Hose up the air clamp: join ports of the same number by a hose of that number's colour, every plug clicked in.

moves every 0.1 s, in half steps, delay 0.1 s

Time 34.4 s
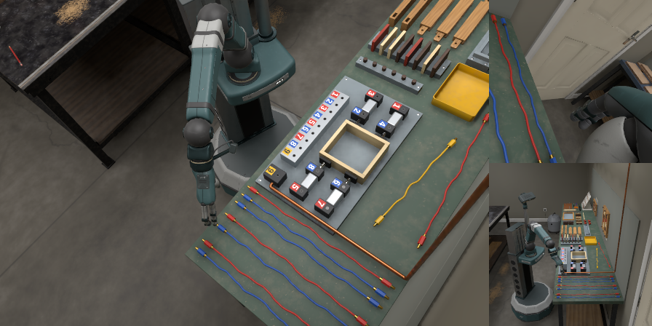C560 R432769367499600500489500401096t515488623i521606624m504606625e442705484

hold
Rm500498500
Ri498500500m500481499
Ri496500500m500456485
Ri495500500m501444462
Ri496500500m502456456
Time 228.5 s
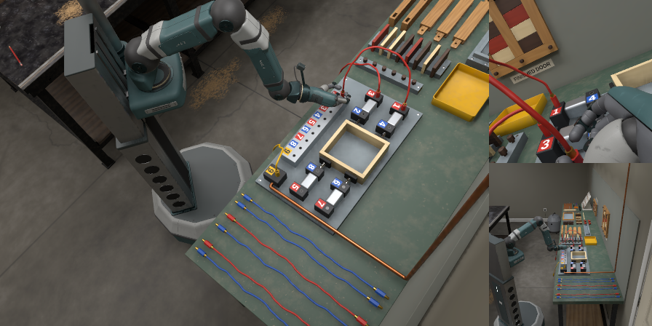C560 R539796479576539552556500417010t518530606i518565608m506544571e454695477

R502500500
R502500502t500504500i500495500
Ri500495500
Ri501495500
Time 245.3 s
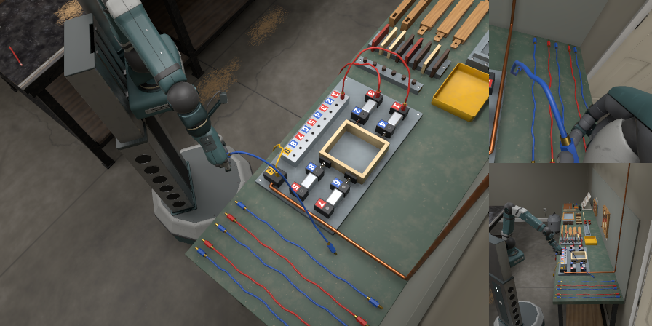C560 R446739390509596525527522406003t519534607i518558609m507545563e386647471

R514406488491486503500
R511414498494490501500
R505418507494492501500
R502422511496492499500
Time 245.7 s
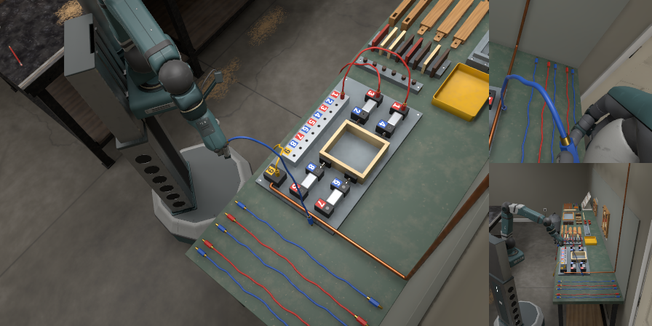C560 R448719389506598521535517408003t519533607i518557609m507545563e383646475

R502426513496494499500
R503426515496492499500
R504426521498490502500
R505426529498488502500
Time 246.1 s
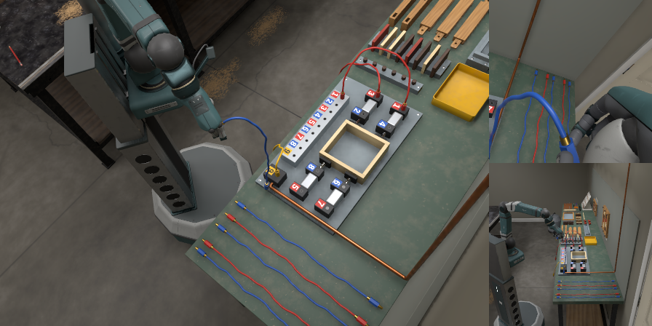C560 R448703392504598518541515410003t519533607i518557609m507545563e380645480

R509428540496486501500
R516436558495480503500
R522448573497474506500
R528464584497468506500
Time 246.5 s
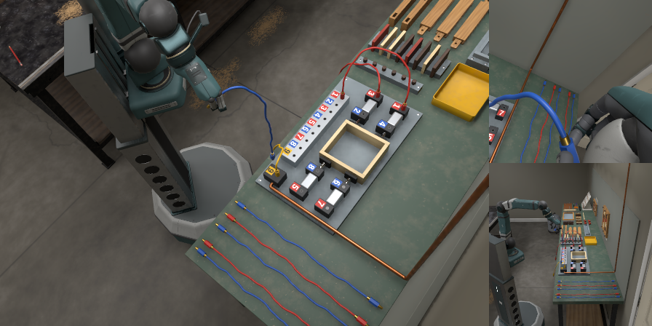C560 R450689403500599515553513416003t519533607i518557609m507545563e376645485

R533478591497466506500t501521486i505478483
R534490595499464506500
R534498597499464506500
R534500595499464506500
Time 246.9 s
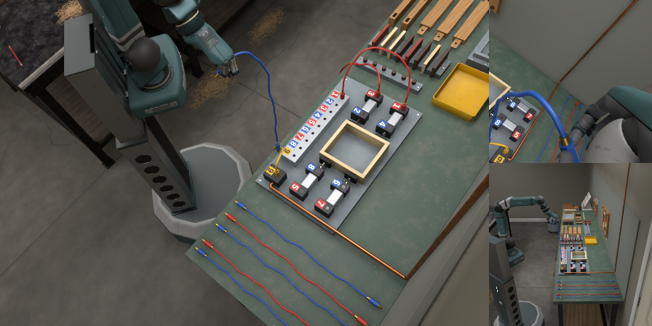C560 R455685420492599512571514431003t519533607i519557609m507545563e372645489

R534502595499464506500
R534508595501464506500
R534522595503466509500
R534542593505470507500
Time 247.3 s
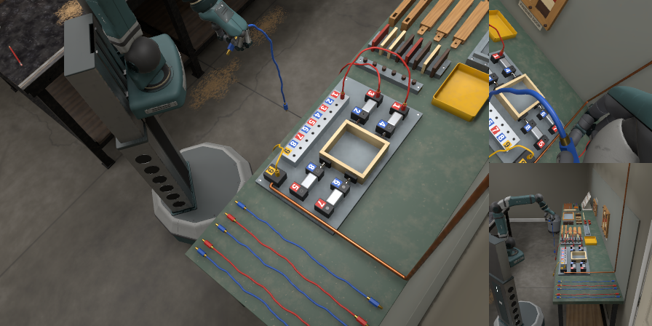C560 R462687442483598507587518455003t519534607i519557609m507545563e367646489

R533562587505478505500
R526580572506488501500
R519594554507498497500
R513602539507508493500
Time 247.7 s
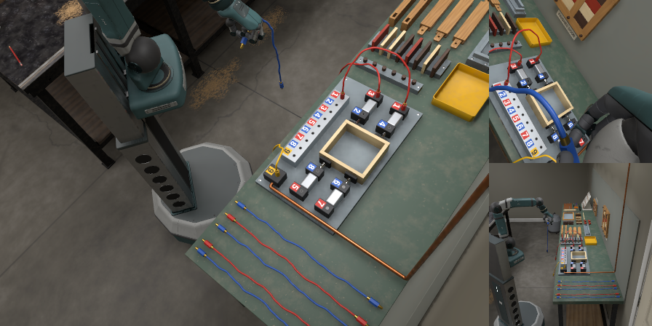C560 R467704456481598509591521465003t519534607i519557609m507545563e366646488

R510606526508514489500
R507606519506516487500
R507604516505514483500
R512598510504516476500
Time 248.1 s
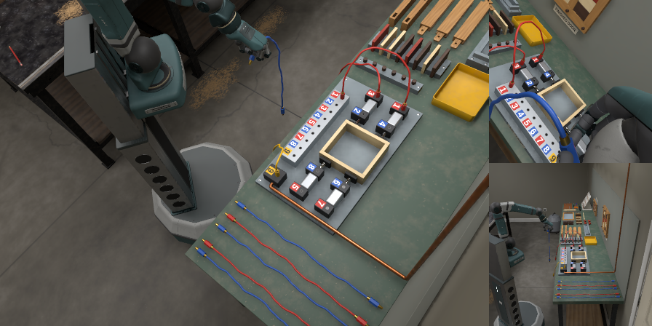C560 R469724460489598514589516457003t519534607i519557609m507545563e365646488

R520590502503516470500
R534582490503518470500
R548576480505520470500
R563570466507520473500
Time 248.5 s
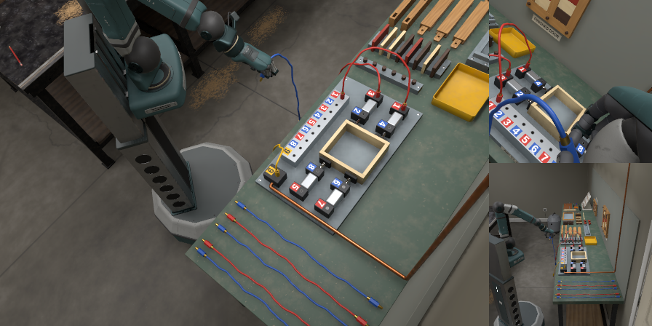C560 R477745459514597517583498445003t519534607i519557609m507545563e375645485

R570562458506520475500
R577556453508520477500
R580552451508520477500
R581550455508516477500
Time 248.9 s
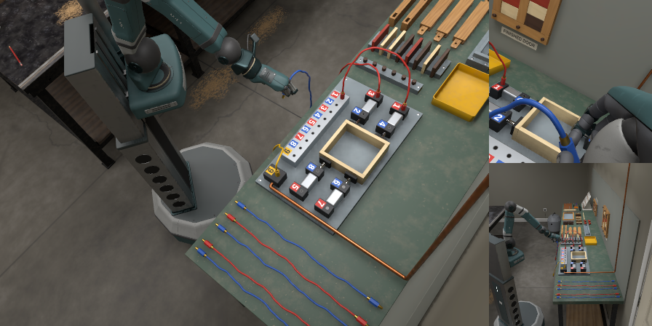C560 R494758450533592519573488433003t519534607i519557609m507545563e398648476

R584550464508514477500
R585550476508510479500
R589548489509508481500
R589546500511504484500
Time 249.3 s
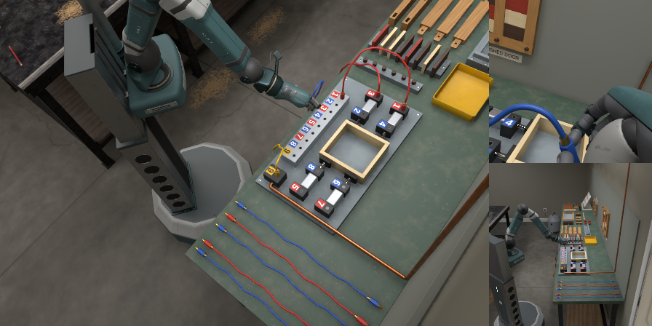C560 R514768445548585522565483426003t518534607i519557609m507545563e420658469

R588544509511502486500
R588540520510500488500
R587536527510498490500t501521486i505478482
R585536533510498492500
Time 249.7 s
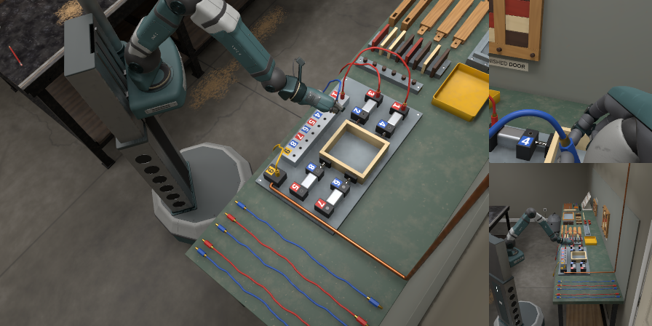C560 R530776449554580527563483425003t518534607i519558609m507545563e432667468

R583536535510498492500
R580538532511498494500
R570538527511500494500
R553540520511502494500
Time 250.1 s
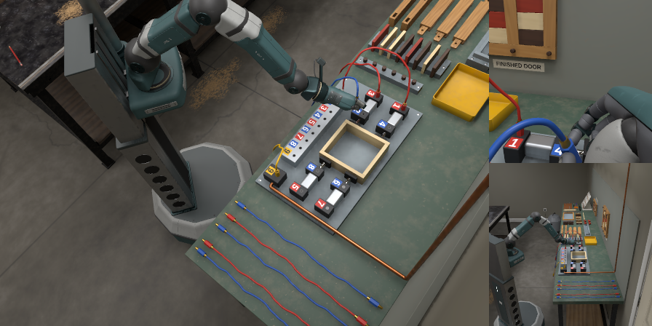C560 R548784456557574534564486424003t516534607i518558609m507545563e444680469

R532542512513504494500
R515540505513506496500
R506536501511506498500
R500534498511506498500
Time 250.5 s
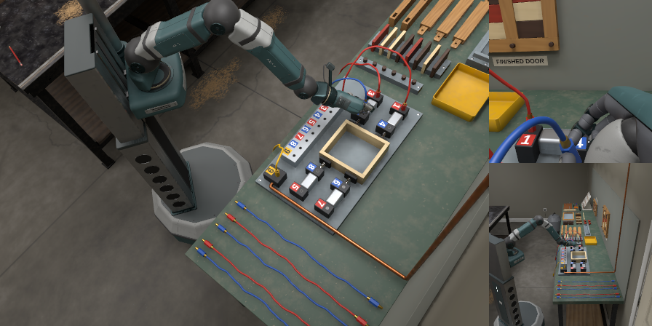C560 R554794459561569539560491421003t516534607i518558609m507545563e452691470

R498528498509506497500
R498514498
hold
R500500500
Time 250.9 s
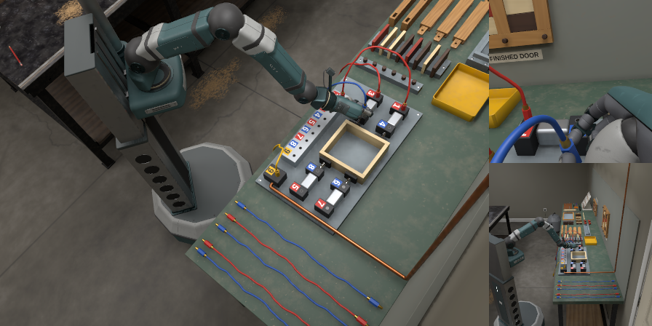C560 R554797459563566540558494419003t516534607i518558609m507545563e453694469

hold
hold
hold
R498500498
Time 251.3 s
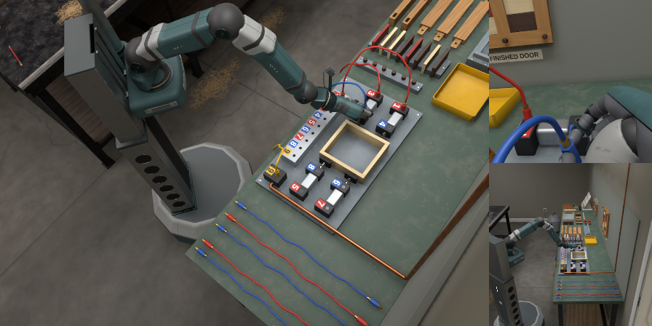C560 R554797459563566540558494419003t516534607i518558609m507545563e453695469

Rt503520487
hold
hold
hold
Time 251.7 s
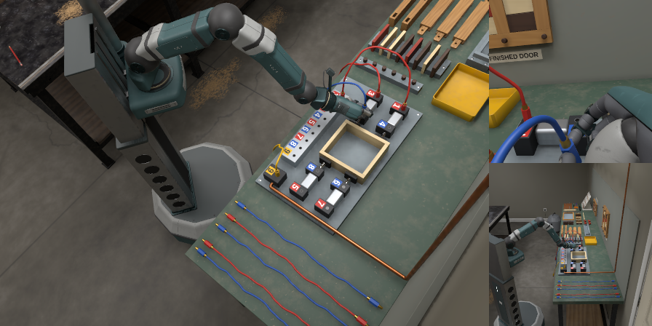C560 R554797459563567540558494419003t516534607i518558609m507545563e453694469

hold
hold
hold
hold
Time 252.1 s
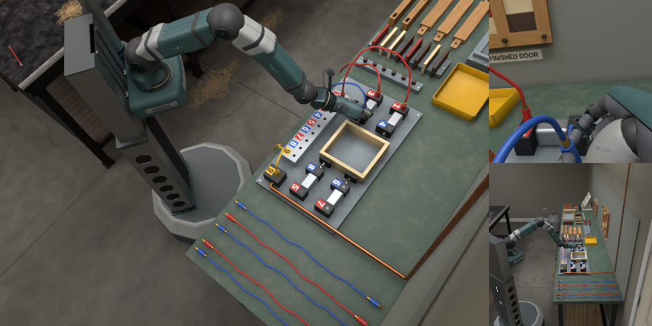C560 R554797459563567540558494419003t516534607i518558609m507545563e453694469

hold
hold
hold
hold
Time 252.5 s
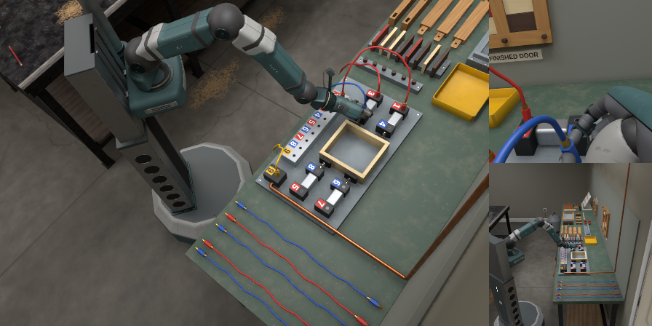C560 R554797459563567540558494419003t516534607i518558609m507545563e453694469

hold
R502500502509504495500
R502500502516508493500t504520488
R499502504516508491500
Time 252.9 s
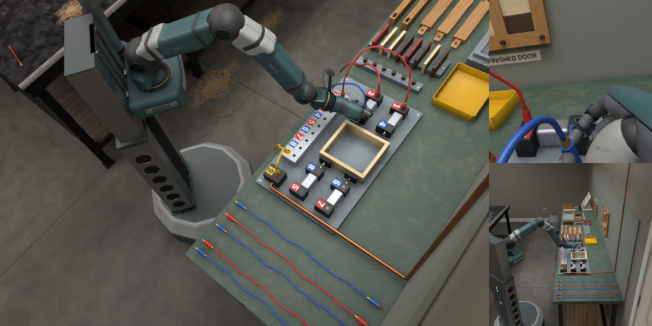C560 R555797459566562542556497417003t516534607i518558609m507545563e453695469

R499502504514508492500
R500504502509504495500
R500504500
R500508500
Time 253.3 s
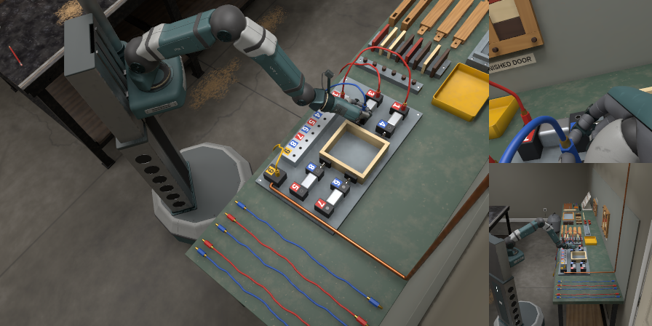C560 R555798460570557543553500415003t516534607i519558609m507545563e454697469

R500510500
R500508500
hold
hold
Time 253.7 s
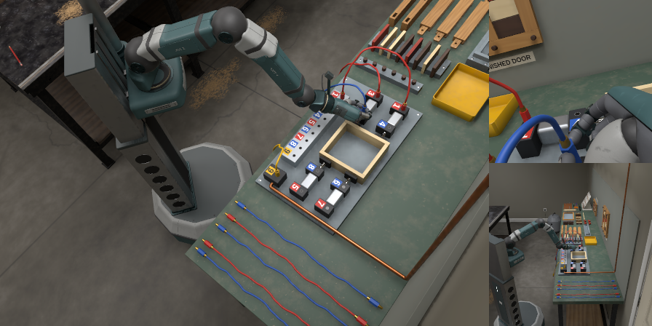C560 R555799460570557543553500415003t516534607i519558609m507545563e455698469

hold
hold
hold
hold
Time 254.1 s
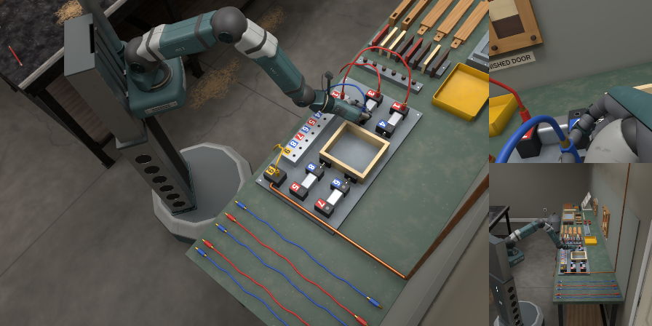C560 R555799460570557543553500415003t516534607i519558609m507545563e455698469

hold
hold
R498506498
R498512498
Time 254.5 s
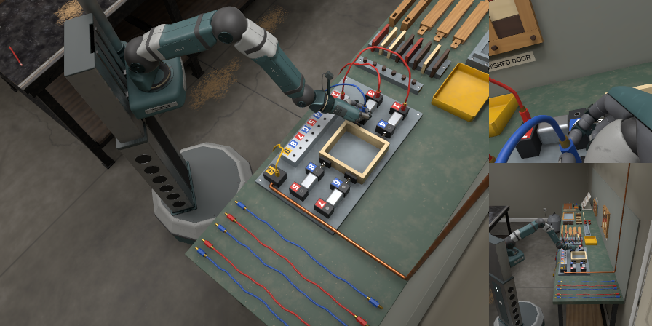C560 R555799460570557543553500415003t517534607i519557609m507545563e455698469

R498516498
R496520497502502502500
R496518497
hold
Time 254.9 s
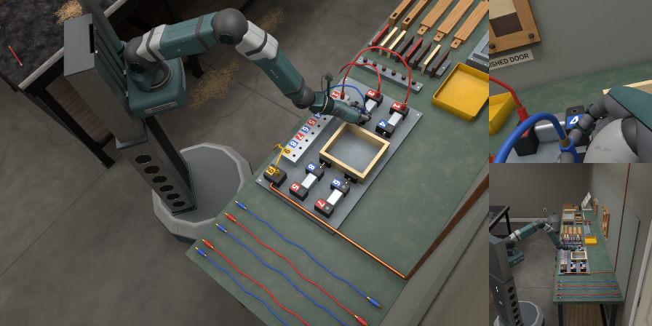C560 R554801459570557543552500415003t518533607i519557609m507545563e455699469

R500508500500500500500
hold
hold
hold
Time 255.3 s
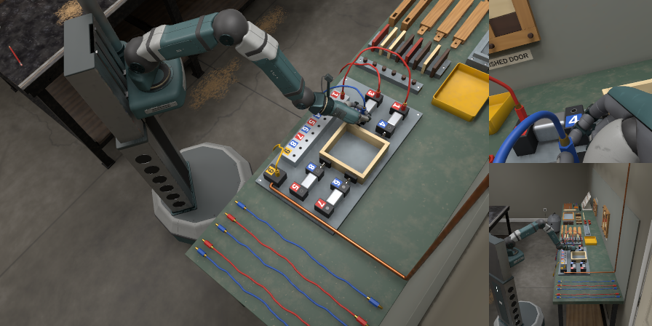C560 R554801459570557543552500415003t518533607i519557609m507545563e455700469

hold
hold
hold
hold
